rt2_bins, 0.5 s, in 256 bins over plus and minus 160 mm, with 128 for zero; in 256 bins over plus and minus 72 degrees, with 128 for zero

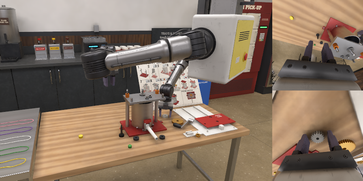R 342 -107 18, 0 0 -100, -87 -50 0, 55. L 501 250 289, -1 0 -100, -34 -94 0, 29. Base. Camera -325 1006 631, 60 -73 -33, -77 -64 1

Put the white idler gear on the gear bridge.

0 129 128 126 128 128 128 190 128 128 128 128 128 128 177 128 128 128
